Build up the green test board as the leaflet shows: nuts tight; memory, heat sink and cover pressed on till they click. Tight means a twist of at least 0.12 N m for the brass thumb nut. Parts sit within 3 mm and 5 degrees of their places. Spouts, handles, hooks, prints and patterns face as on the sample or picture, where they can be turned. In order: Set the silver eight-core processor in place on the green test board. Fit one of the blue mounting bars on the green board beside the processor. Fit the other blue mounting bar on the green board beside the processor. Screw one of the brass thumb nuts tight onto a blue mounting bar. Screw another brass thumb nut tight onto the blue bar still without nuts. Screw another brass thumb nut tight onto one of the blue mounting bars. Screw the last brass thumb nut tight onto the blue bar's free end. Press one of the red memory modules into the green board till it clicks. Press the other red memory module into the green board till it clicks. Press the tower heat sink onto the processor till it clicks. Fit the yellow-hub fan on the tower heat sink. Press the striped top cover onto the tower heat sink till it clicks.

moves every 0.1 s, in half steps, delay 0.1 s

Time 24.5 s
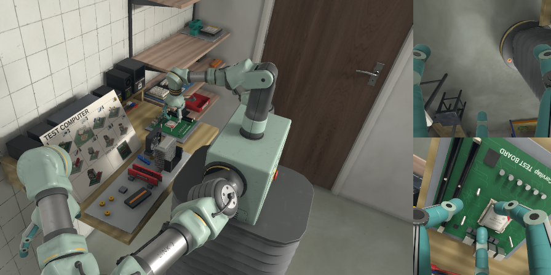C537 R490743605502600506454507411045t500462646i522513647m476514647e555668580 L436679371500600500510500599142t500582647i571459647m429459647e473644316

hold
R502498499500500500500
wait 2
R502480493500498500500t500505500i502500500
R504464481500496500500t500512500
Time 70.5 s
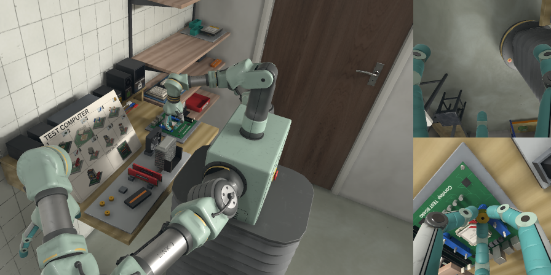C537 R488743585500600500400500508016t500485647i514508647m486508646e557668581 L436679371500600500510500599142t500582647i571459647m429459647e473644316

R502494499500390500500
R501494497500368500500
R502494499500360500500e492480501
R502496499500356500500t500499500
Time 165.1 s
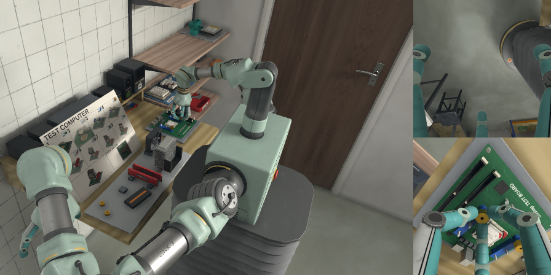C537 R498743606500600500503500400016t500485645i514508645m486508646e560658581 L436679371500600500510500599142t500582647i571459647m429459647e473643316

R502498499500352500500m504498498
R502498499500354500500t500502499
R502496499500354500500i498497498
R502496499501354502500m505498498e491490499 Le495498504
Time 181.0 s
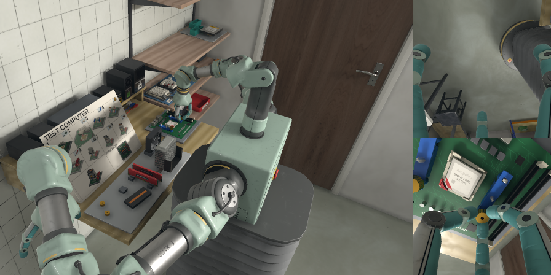C537 R498743606500600500532500595016t500484645i514508645m487508646e558656581 L436679371500600500510500599142t500582647i571459647m429459647e473643315

R502500499500354500500e491494499 Le497498503
R502500499500360500500
R502500499500398500500t500502500
R502500499i497500499
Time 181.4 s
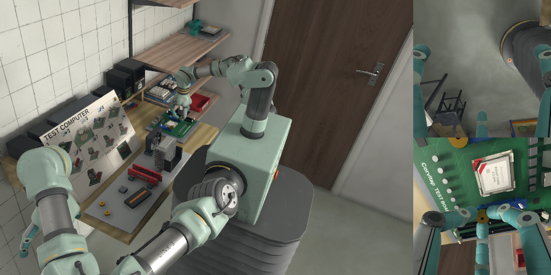C537 R498743606500600501449500586015t500484645i514508645m487508645e558655581 L436679371500600500510500599142t500582647i571459647m429459647e473643316

hold
Rm504499499
Rt500502499
Ri497499499
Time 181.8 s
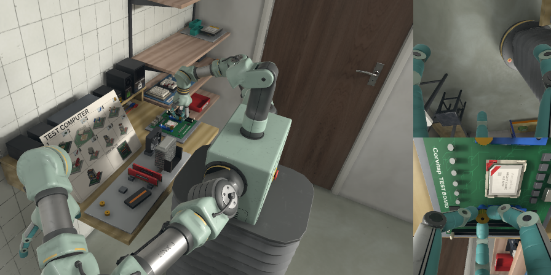C537 R498743606500600500441500581015t500485645i514508645m487508646e557655581 L436679371500600500510500599142t500582647i571459647m429459647e473643316

Rt500501500i498499500m503498499
R503500501500506500500t500503499i495497498m506496497
R503500501498532501500t500506498i491495496m509494495
R502500499498574501500m509495495
R502500499500612500500i492497496
R502500499500634500500
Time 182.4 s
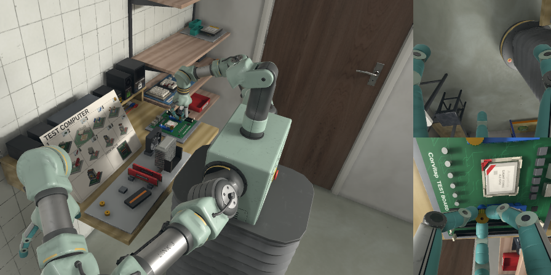C537 R498743606500600500460500592014t500485645i514506645m487508645e558655581 L436679371500600500510500599142t500582647i571459647m429459647e473643316

R502500499500644500500
R502498499500648500500e495504498
R503498501500648500500
R503500501500648500500
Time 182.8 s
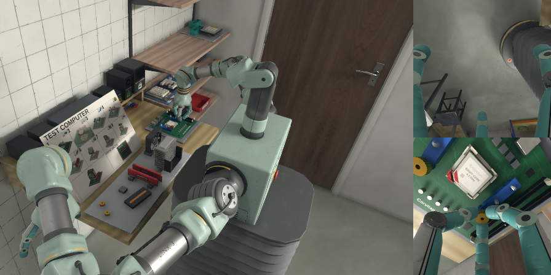C537 R498743606500600500527500596014t500485645i514506645m488508645e558656581 L436679371500600500510500599142t500582647i571459647m429459647e473643316

R502500499500646500500
R504500499500646500500
R504498499500646500500t500506497i492499496e496504501
R504500499500646500500
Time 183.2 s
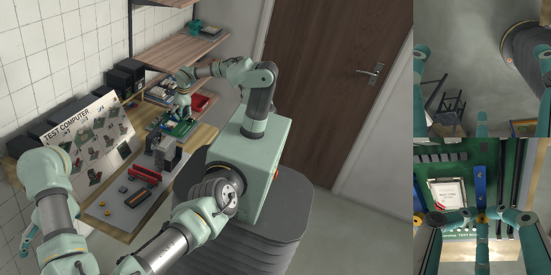C537 R498743606500600500593500536014t500485645i514506645m488508645e558657581 L436679371500600500510500599142t500582647i571459647m429459647e473643316

R502500499500646500500
R504498499500648500500
R504498499500648500500
R504498499500646500500
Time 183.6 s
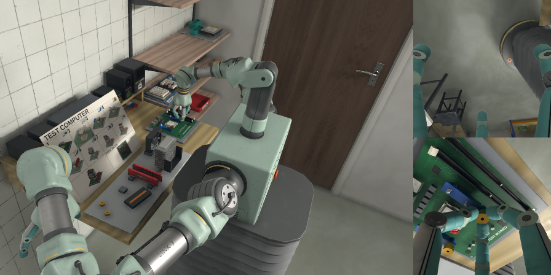C537 R498743606500600500594500465014t500486645i514507645m488508645e559657581 L436679371500600500510500599142t500582647i571459647m429459647e473643316

R502498499500646500500e494502500
R502500499499646498500
R502498499499646498500
R502498499500646500500
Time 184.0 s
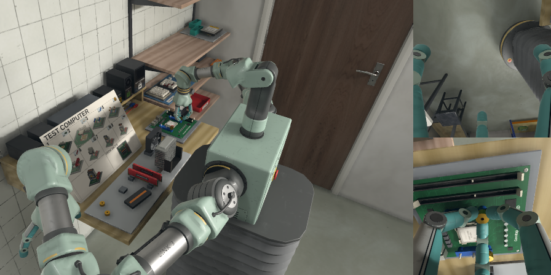C537 R498744607500600500529500404014t500486645i513507644m487508645e559658581 L436679371500600500510500599142t500582647i571459647m429459647e473643316

R502498499500646500500
R502498499500646500500
R502498499500646500500
R502498499500648500500
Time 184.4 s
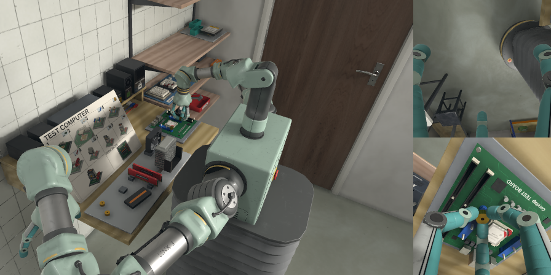C537 R498743607500600500459500409014t500486645i513507644m487508645e559659581 L436679371500600500510500599142t500582647i571459647m429459647e473643316

R502498499500648500500e496502500
R501498497500646500500
R502498499500646500500t500505498i491498497m508493495
R502498499500646500500
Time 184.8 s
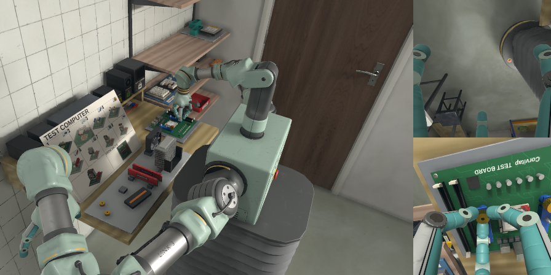C537 R498744606500600500402500478014t500486645i514507645m488508645e560660581 L436679371500600500510500599142t500582647i571459647m429459647e473643316

R502498499500622500500
R502498499500578500500
hold
Rt500503499i495501498m506497497
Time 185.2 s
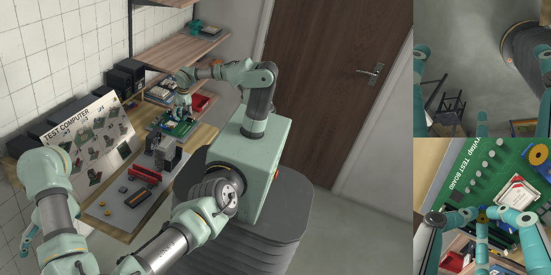C537 R498743606500600500407500537014t500486645i513507645m487507645e560661581 L436679371500600500510500599142t500582647i571459647m429459647e473643316

hold
hold
R502500499500498500500t500502499i496500499m504497498
R502500499500488500500t500501500i498500500m501499500
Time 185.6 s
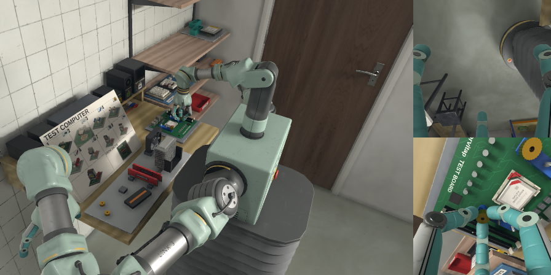C537 R498743606500600500409500542015t500485645i514508645m487508645e560661581 L436679371500600500510500599142t500582647i571459647m429459647e473643316

R502498499500448500500t500499500i501500500m499500500
R502496499500406500500i500500499
R500496500500374500500i500500499
R500494500501360502500i500499500m501500500
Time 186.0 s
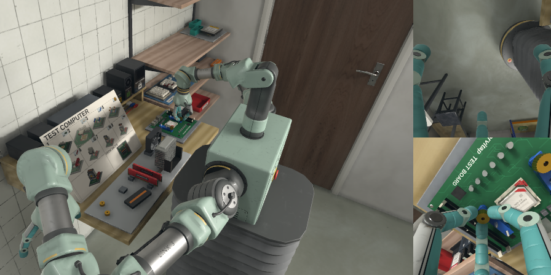C537 R498743607500600500400500502017t500484645i514509645m485507646e560661581 L436679371500600500510500599142t500582647i571459647m429459647e473643316

R501494497501356502500e490488502
R503494497500354500500i499499500
R502496499500354500500t500501500i499498500
R501496497500354500500i499499500m502500499
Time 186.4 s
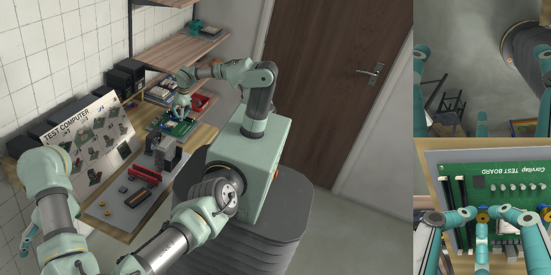C537 R498743607500600500430500429017t500484646i514509645m485507646e560659581 L436679371500600500510500599142t500582647i571459647m429459647e473643316

R502498499500354500500
R501498497500354500500
R501498497500354500500m503501499
R501496497500354500500
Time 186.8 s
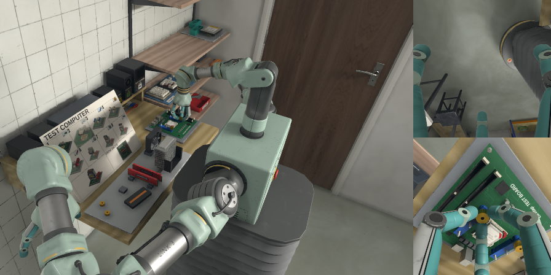C537 R498743607500600500504500400016t500484646i514508645m485507646e559658581 L436679371500600500510500599142t500582647i571459647m429459647e473643316

R504496499500354500500
R504498499500354500500t500501499m503501499e494490500
R504498499500354500500i500499499m504501499
R502498499500354500500i500500499m504502499
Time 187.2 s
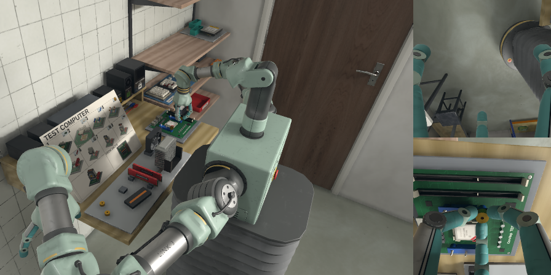C537 R498743606500600500576500435016t500484645i514508645m486507646e559657581 L436679371500600500510500599142t500582647i571459647m429459647e473643315

R504496499500354500500
R504496499500354500500
R504498500501354502500i499500500
R503498501501354502500
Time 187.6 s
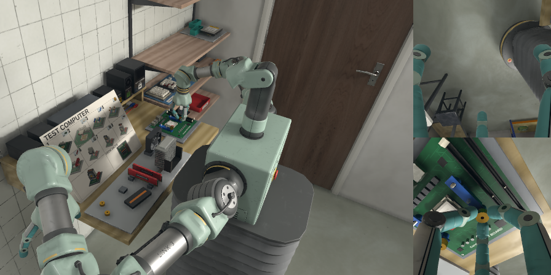C537 R498743606500600500599500511017t500484645i515508645m487509645e558657581 L436679371500600500510500599142t500582647i571459647m429459647e473643316

R503498501500354500500t500502499
R502496499500354500500e489492498
R502496499500354500500m502499498
R502498499500354500500m502498499
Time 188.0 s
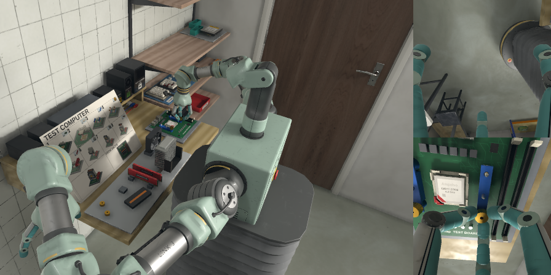C537 R498743607500600500560500580016t500484645i514508645m488510645e558656581 L436679371500600500510500599142t500582647i571459647m429459647e473643315

R502500499500354500500t500503500
R502500499500354500500
R502500499500354500500m501498499
R502502499500360500500m501497499
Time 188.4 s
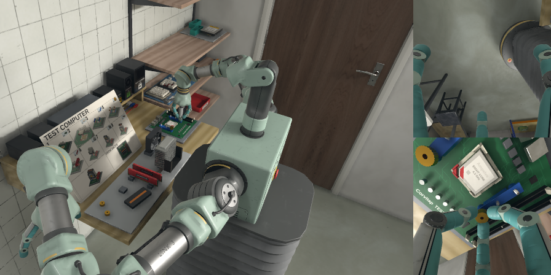C537 R498743606500600500482500598016t500485646i514509645m488509645e558655581 L436679371500600500510500599142t500582647i571459647m429459647e473642315

R502502499500398500500t500502499i499499500
hold
R504500499500478500500m501497499
Rt500502499
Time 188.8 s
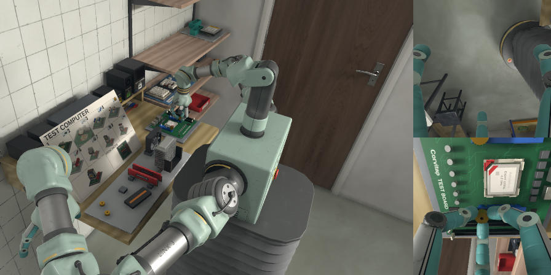C537 R498743606500600500443500582015t500485646i514509645m487509645e557655581 L436679371500600500510500599142t500582647i571459647m429459647e473642315

hold
Ri500498500
R504500499500502500500i499498500m501498500
R504500499500506500500t500504498i495496498m504496498
R504500499500532500500t500507497i491495496m508494496
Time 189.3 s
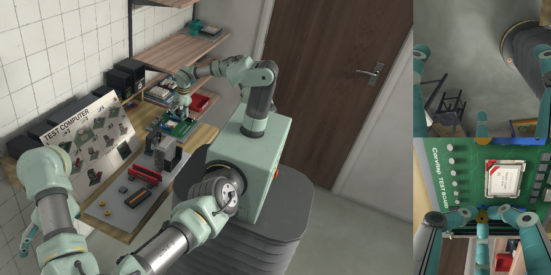C537 R498743606500600500441500581015t500485646i514508645m487509645e558655581 L436679371500600500510500599142t500582647i571459647m429459647e473642315

R504500500500574500500i492495496
R504500500500612500500e493500498 Le497500503
R504500499500636500500
R504500499500644500500
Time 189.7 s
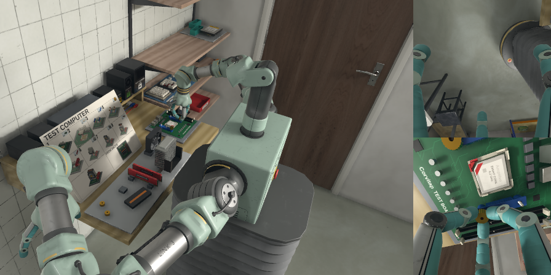C537 R498743607500600500488500599013t500485645i513507645m489509645e558655581 L436679371500600500510500599142t500582647i571459647m429459647e473643315

R504498499500648500500
R502500499500648500500
R502500499500648500500m505493496
R504500499500646500500
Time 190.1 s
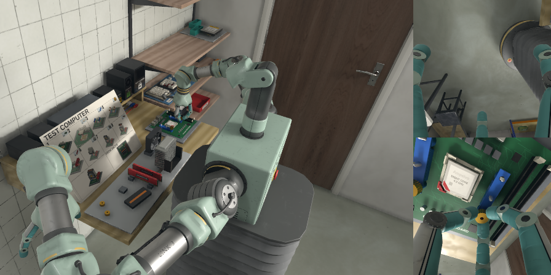C537 R498743606500600500565500576013t500485645i513507645m488509645e558656581 L436679371500600500510500599142t500582647i571459647m429459647e473643316

R504500499500646500500
R504500499500646500500e496504501
R502500499500648500500
R502500499500648500500
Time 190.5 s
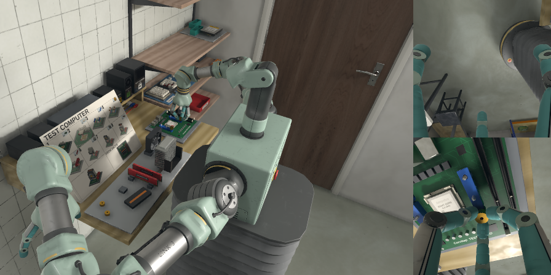C537 R498743606500600500600500505013t500485646i512507645m488508645e558657581 L436679371500600500510500599142t500582647i571459647m429459647e473643316

R502498499500648500500
R502500499500646500500
R502500499500646500500
R502500499500646500500e494502500
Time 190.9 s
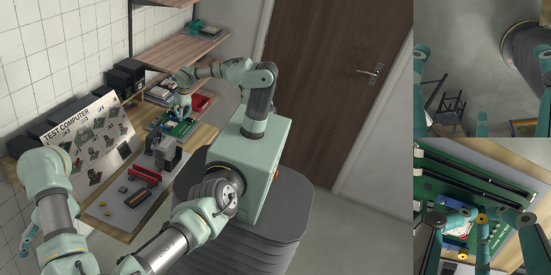C537 R498743606500600500578500438014t500485645i512508645m488508645e559658581 L436679371500600500510500599142t500582647i571459647m429459647e473643316

R502498499500646500500
R502500499500646500500
R502500499500646500500
R502500499500646500500
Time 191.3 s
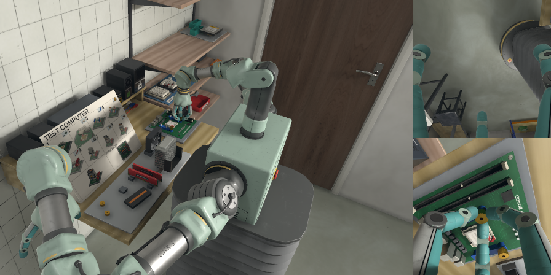C537 R498743606500600500497500400014t500485645i512508645m487508645e559658581 L436679371500600500510500599142t500582647i571459647m429459647e473643316

R502500499500646500500i493497496m506492496
R502500499500646500500
R503500501500646500500
R503500501500648500500
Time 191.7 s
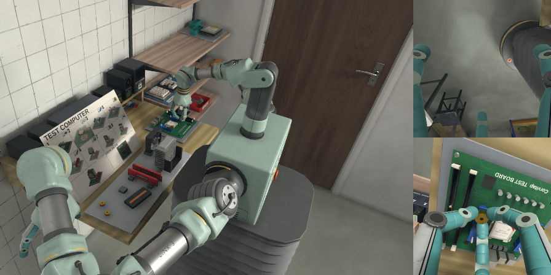C537 R498744606500600500425500434014t500485645i511508645m487508645e560660581 L436679371500600500510500599142t500582647i571459647m429459647e473643316

R503498501500648500500i494495497e496502500
R503498501500646500500
R503498501500646500500
R504500500500622500500
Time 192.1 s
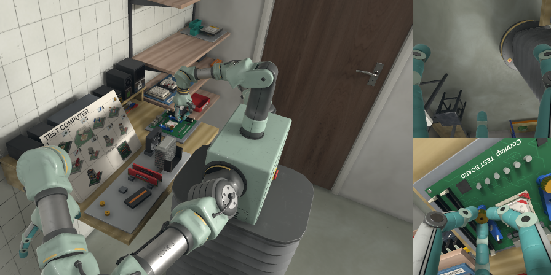C537 R498743606500600500400500510014t500485645i512508645m487508645e560660581 L436679371500600500510500599142t500582647i571459647m429459647e473643316

R504500500500578500500
R504500500500538500500
hold
hold
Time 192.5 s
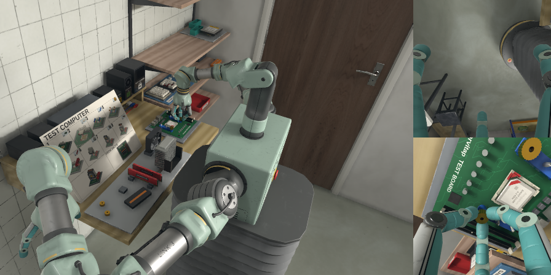C537 R498744606500600500409500542014t500485645i512508645m487508645e560661581 L436679371500600500510500599142t500582647i571459647m429459647e473643316

hold
R502498499
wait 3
R504498500500496500500t500505498i495496497m506494497
R504498500500486500500t500502499i498498499m502497499
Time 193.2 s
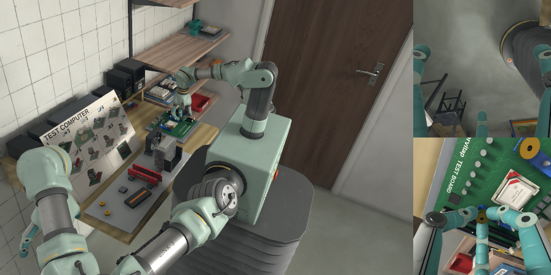C537 R498743606500600500410500543014t500485645i512508645m487508645e560661581 L436679371500600500510500599142t500582647i571459647m429459647e473643316

R504498500500448500500t500499500i501500500m499500500
R504498500500406500500
R504496500500374500500
R504494499500360500500
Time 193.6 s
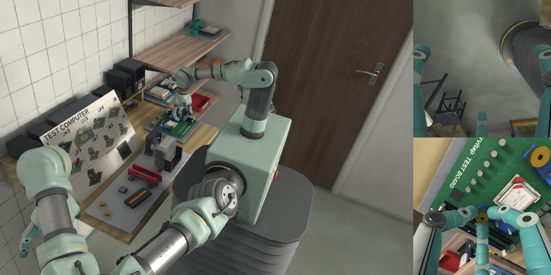C537 R498743606500600500401500513017t500484646i514510645m486508645e560661581 L436679371500600500510500599142t500582647i571459647m429459647e473643316

R502494499500356500500t500501500m501500500
R502496499500354500500i499498500
R501496497500352500500i498498499
R501496497500352500500m502500499e489488500
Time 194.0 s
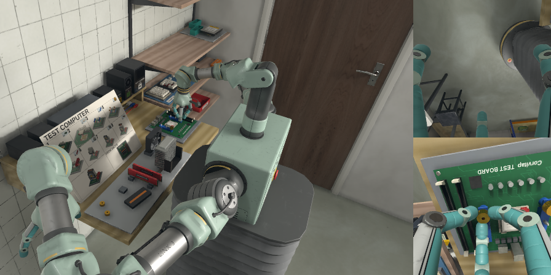C537 R498743607500600500422500437017t500485646i514510646m485508645e560660581 L436679371500600500510500599142t500582647i571459647m429459647e473643316

R501496497500352500500i498497499
R501496497500354500500m503500499
R501498497500354500500m504500499
R501498497500354500500i498498499
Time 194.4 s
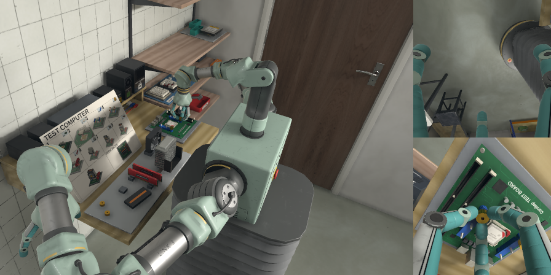C537 R498743607500600500493500400016t500484646i513509645m485508645e559658581 L436679371500600500510500599142t500582647i571459647m429459647e473642315

R504498499500354500500
R504496499500354500500t500501499m504501498
R504496499500354500500
R504498499500352500500
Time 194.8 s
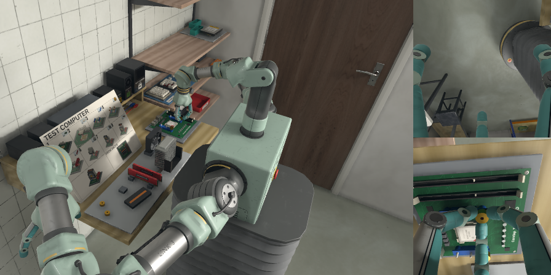C537 R498743606500600500569500427016t500484646i513508645m486507645e559658581 L436679371500600500510500599142t500582647i571459647m429459647e473642315

R504498499500352500500m505502498
R504498499500352500500e489490500 Le497498503
R504496499500354500500t500502499i497499498m505502499
R502496499500354500500i497500498
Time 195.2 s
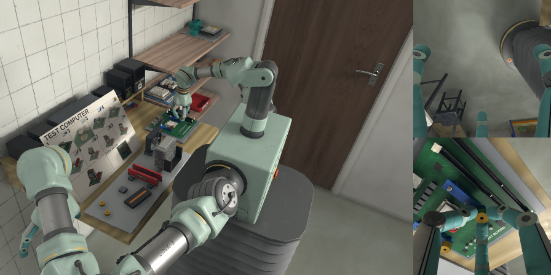C537 R498743606500600500600500501016t500484646i513508645m487508644e559656581 L436679371500600500510500599142t500582647i571459647m429459647e473643315

R502496499500354500500
R502498499500354500500t500503499
R502498499500354500500m503499499
R504496499500354500500
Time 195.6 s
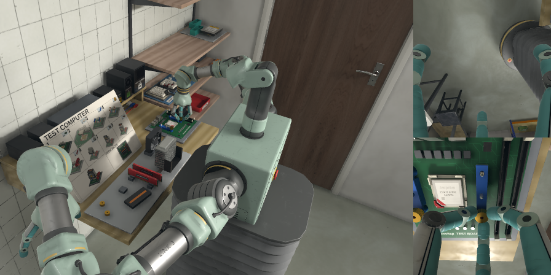C537 R498743606500600500567500574015t500484645i513509645m488510645e558656581 L436679371500600500510500599142t500582647i571459647m429459647e473643315

R504498499500354500500m502498499
R504500499500352500500t500503499
R502500499500352500500m501498499
R502500499500360500500i497498499e489494498
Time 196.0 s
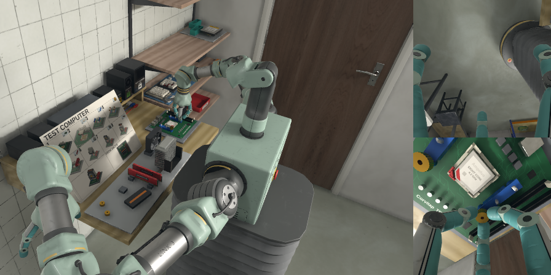C537 R498743606500600500492500600015t500485645i513509645m488509645e558656581 L436679371500600500510500599142t500582647i571459647m429459647e473643315

R502500499500400500500m501498499
R502500499500444500500
Rm501497499
Ri498497499
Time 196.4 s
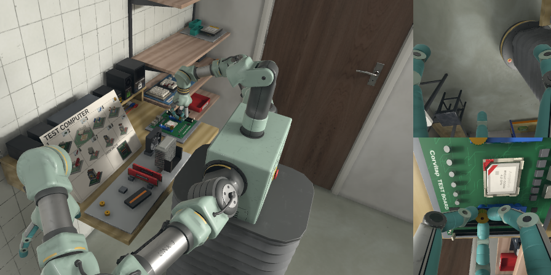C537 R498743606500600500443500582015t500485645i512510645m488509644e557655581 L436679371500600500510500599142t500582647i571459647m429459647e473642315

Rm501497500
hold
R504500499500502500500t500501500i500497500m500499500
R504500500500506500500t500503499i496496498m504497498
R504500500500532500500t500506497i493494496m507495496
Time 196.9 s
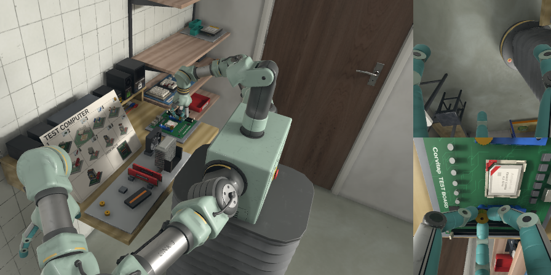C537 R498743606500600500441500580015t500485645i512509645m487509645e557655581 L436679371500600500510500599142t500582647i571459647m429459647e473642315

R504500499500574500500
R504500499500612500500
R504498499500636500500m505495497
R504498499500644500500
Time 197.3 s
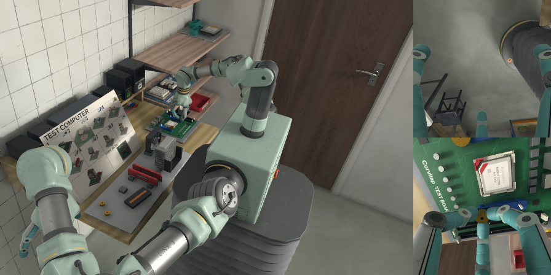C537 R498743606500600500477500597014t500485645i512508645m488509644e558655581 L436679371500600500510500599142t500582647i571459647m429459647e473642315

R502500499500646500500
R502500499500646500500e496502500 Le497500503
R502498499500646500500
R502498499500646500500
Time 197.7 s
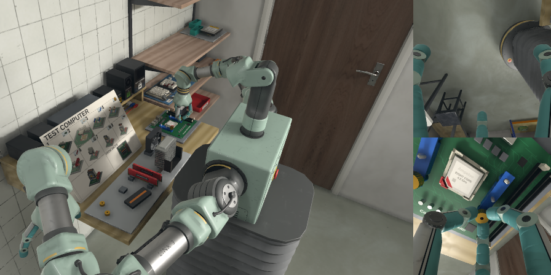C537 R498744606500600500556500583014t500485645i512508644m488508644e558656581 L436679371500600500510500599142t500582647i571459647m429459647e473642315

R502498499500648500500i493496497m505494498
R502500499500648500500
R502498499500648500500
R502500499500646500500
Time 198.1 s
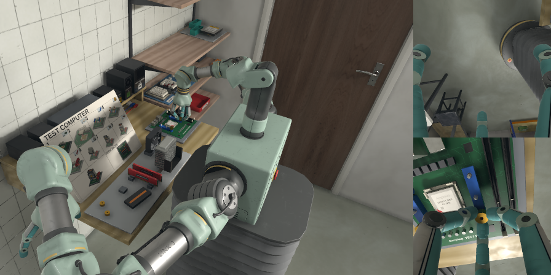C537 R498743606500600500597500525013t500485645i512508645m488508645e558657581 L436679371500600500510500599142t500582647i571459647m429459647e473642316

R502500499500646500500
R502500499500646500500e494502500
R502500499500646500500
R502500499502646499500
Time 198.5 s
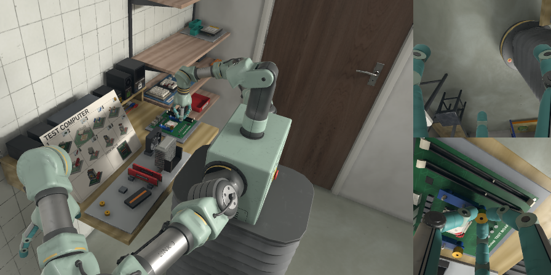C537 R498743606500600500585500447013t500485645i511508645m488508645e559658581 L436679371500600500510500599142t500582647i571459647m429459647e473642316

R503500501502646499500
R503500501500646500500
R503500501500646500500
R503500501500648500500
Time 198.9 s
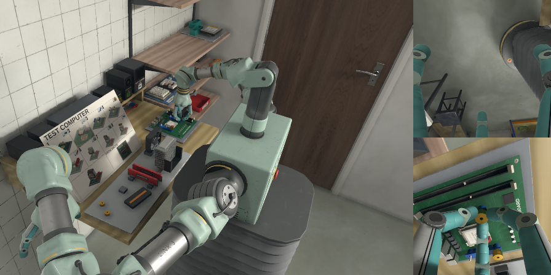C537 R498743606500600500509500400014t500485645i511508645m487508645e559659581 L436679371500600500510500599142t500582647i571459647m429459647e473642315

R503500501500648500500m506494496
R503500501500648500500e494504500
R503500501500646500500
R504500500500646500500
